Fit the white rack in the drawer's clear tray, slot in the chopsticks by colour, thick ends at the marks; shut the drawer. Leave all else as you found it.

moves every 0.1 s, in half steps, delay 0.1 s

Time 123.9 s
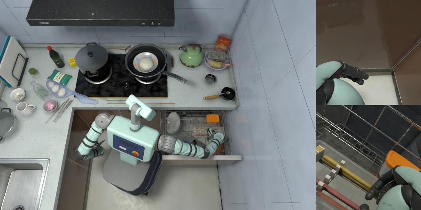C565 R614970401476597499503502600004t515527590i515551592m505537557e582887338 L363989385523561576583446518080t513510603i518411604m503411605e361883335

Rm500499503
Rm500500502
R500492500
R500486500m500501501
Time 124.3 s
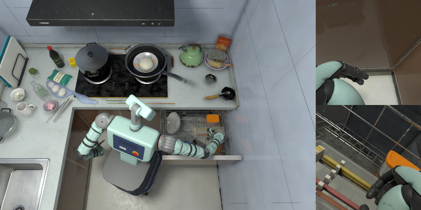C565 R614970401476597499503502600006t515526590i515553592m505536561e582887338 L363989385523561576583446518080t513510603i518411604m503411605e361883335

R498478499
R498470499
R497462500
R498456493
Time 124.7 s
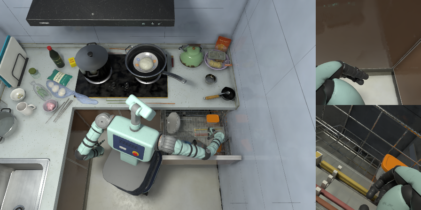C565 R614965401476597499504502600006t515526590i515553592m505537562e583884336 L363989385523561576583446518080t513510603i518411604m503411605e361883335

R500446484
R499446482
R500456484
R497470490
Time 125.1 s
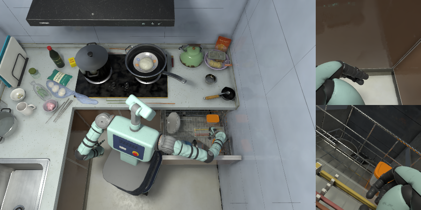C565 R614955398477597499504502600006t515526590i515553592m505537562e586876329 L363989385523561576583446518080t513510603i518411604m503411605e361883335

R498486496
hold
hold
hold
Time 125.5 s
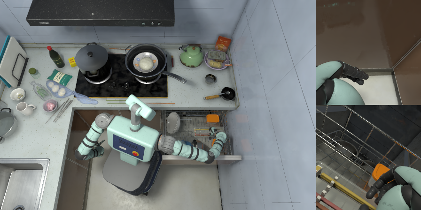C565 R614953397476597499504502600006t515526590i515553592m505537562e586873327 L363989385523561576583446518080t513510603i518411604m503411605e361883335

R492478501
R483460502
R469442503498500503500e511440486
R453426508495498506500e513420490
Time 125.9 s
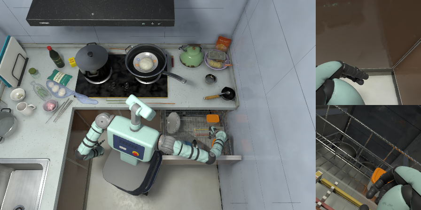C565 R612947398476597498504502600006t515526590i515553592m505537562e587869325 L363989385523561576583446518080t513510603i518411604m503411605e361883335

R439416513491496508500
R428410517488496511500
R423412520485494516500
R421414522481494518500
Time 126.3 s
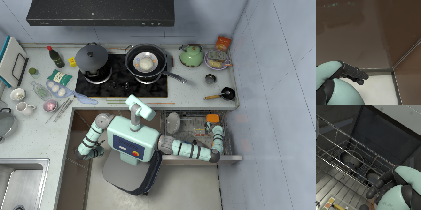C565 R598929401470595490501510599006t515526590i515553592m505537562e589849325 L363989385523561576583446518080t513510603i518411604m503411605e361883335

R421416522479494519500
R419418525481492518500
R417424524482492516500
R416426525483494518500
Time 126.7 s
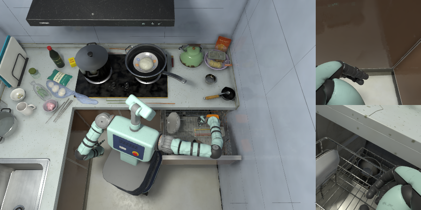C565 R580912406460588475494525597006t515526590i515553592m505537562e590838329 L363989385523561576583446518080t513510603i518411604m503411605e361883335

R412428527485494516500
R411430529486494514500
R408432529489494514500
R407434530492494514500
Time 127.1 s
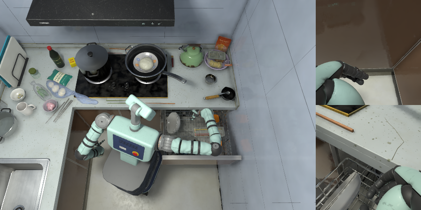C565 R561897411452580463487535593006t515526590i515553592m505537562e591839333 L363989385523561576583446518080t513510603i518411604m503411605e361883335

R404438531493496512500
R401440531495498509500
R398444531498498509500
R395448532
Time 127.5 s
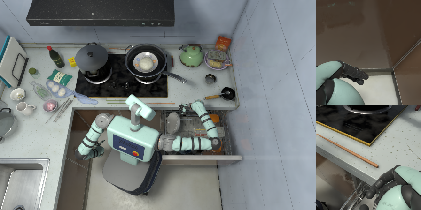C565 R539883418448574458481538591006t515526590i515553592m505537562e592845345 L363989385523561576583446518080t513510603i518411604m503411605e361883335

R393452532503500505500
R390456532506502505500
R389462534509502505500
R387466533512504502500
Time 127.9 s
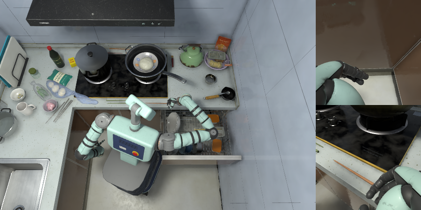C565 R515874426446574460480535591006t515526590i515553592m505537562e591849363 L363989385523561576583446518080t513510603i518411604m503411605e361883335

R388472531514506501500
R388478531517506501500
R388486528518508499500
R389492527518510497500e434500596
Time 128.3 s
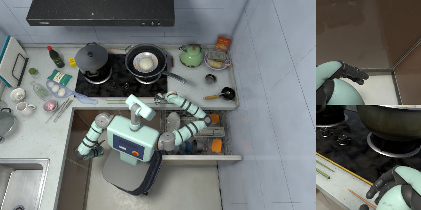C565 R490869433445578469484526595006t515526590i515553592m505537562e582849386 L363989385523561576583446518080t513510603i518411604m503411605e361883335

R392498524520510498500
R393506522521510496500
R395514519521510496500
R397520517521510496500
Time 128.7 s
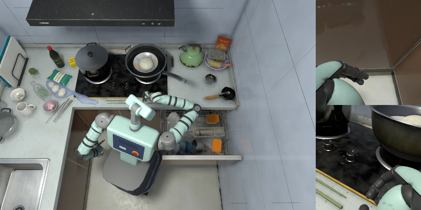C565 R466870439447583484491513599006t515526590i515553592m505537562e566847406 L363989385523561576583446518080t513510603i518411604m503411605e361883335

R401526515521510496500
R404534511519510495500
R410540507515508497500
R418542504511506499500
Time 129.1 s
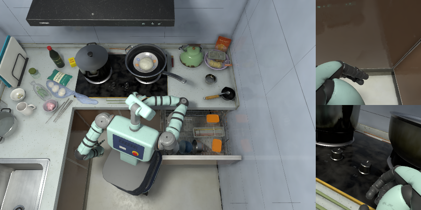C565 R444877443449586499498499600006t515526590i515553592m505537562e544848419 L363989385524561576582446518080t513510603i518411604m503411605e361883335

R435542502508504499500
R450538498
R468530498
R484520498
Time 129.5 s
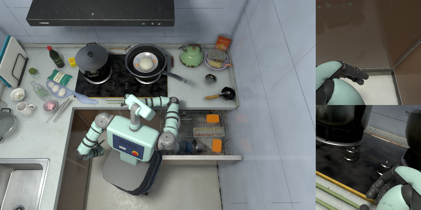C565 R431886444450587504500495600006t515526590i515553592m505537562e528854423 L363989385524561576582446518080t513510603i518411604m503411605e361883335

R495508496
R500502497
hold
hold
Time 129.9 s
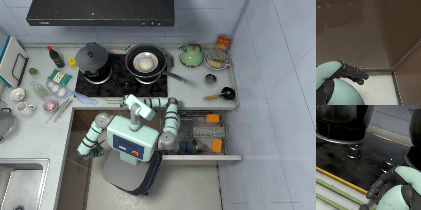C565 R429889444450586505500495600006t515526590i515553592m505537562e525856423 L363989385524561576582446518080t513510603i518411604m503411605e361883335

hold
hold
R502496497
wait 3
R502514494
R503528490
R503528492
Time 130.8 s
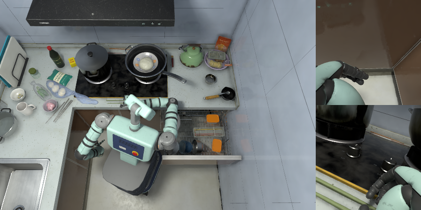C565 R429890443450587504500495600006t515526590i515553592m505537562e526857423 L363989385524561576582446518080t513510603i518411604m503411605e361883335

R501524496
R500514497
R501506496
R502502494
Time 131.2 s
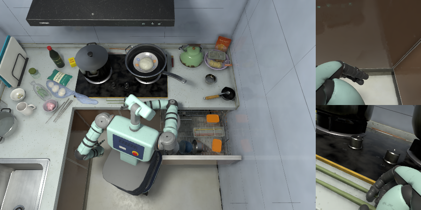C565 R430896442450586505500495600006t515526590i515553592m505537562e526862422 L363989385524561576582446518080t513510603i518411604m503411605e361883335

R502500491
R502502488
R501502486
R500500487
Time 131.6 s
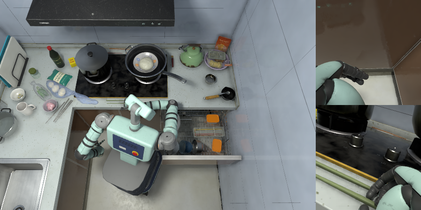C565 R430897441450586505500495600006t515526590i515553592m505537562e526863422 L363989385524561576582446518080t513510603i518411604m503411605e361883335

R500500487
Rt500499501
Ri500499499
hold
